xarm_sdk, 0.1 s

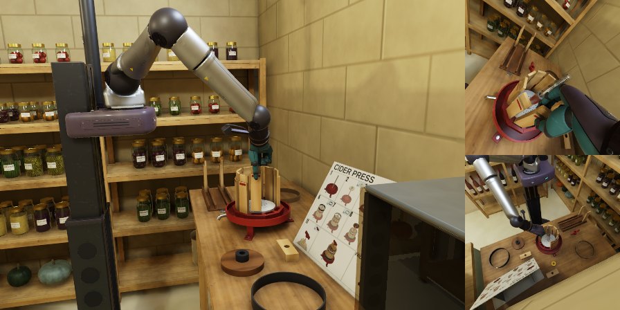R 487 -132 215, 0 1 -100, 32 95 1, 11, tips 15 32 124, 23 58 125, 6 58 125, -10 40 63, -22 39 57. Base. Camera 199 -1204 515, 19 96 -20, 98 -20 -3
arm.set_servo_cartesian([487.1, -132.2, 214.5, 179.7, 0.0, 161.5])
arm.set_gripper_position(100)
arm.move_thumb(14.7, 32.1, 124.2)
arm.move_index(23.5, 58.4, 125.1)
arm.move_middle(6.3, 58.4, 125.1)
arm.move_ring(-9.5, 40.1, 62.8)
arm.move_little(-21.6, 39.5, 57.0)
base.move(0.0, 0.0, 0.0)

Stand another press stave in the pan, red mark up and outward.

arm.set_servo_cartesian([487.0, -131.6, 214.3, 179.7, 0.0, 161.7])
arm.set_gripper_position(0)
arm.move_thumb(14.9, 34.5, 123.9)
arm.move_index(23.3, 56.9, 124.6)
arm.move_middle(6.4, 57.4, 124.4)
arm.move_ring(-9.6, 40.2, 63.3)
arm.move_little(-21.4, 39.5, 57.3)
